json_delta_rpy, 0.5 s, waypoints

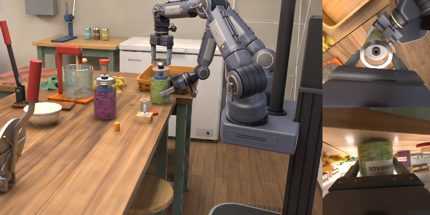R 523 -88 55, 76 50 -42, -55 84 0, 93. L 522 -88 205, -1 0 -100, -93 37 1, 89. Base. Camera -172 1571 530, 37 -88 -29, -92 -39 3

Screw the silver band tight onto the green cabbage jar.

{"right": {"position": {"x": 0.0, "y": -0.2, "z": 0.1}, "rotation": {"roll": -0.2, "pitch": 0.2, "yaw": 0.0}, "grip": 0.76}, "left": {"position": {"x": -0.3, "y": 0.0, "z": -29.4}, "grip": 0.72}}
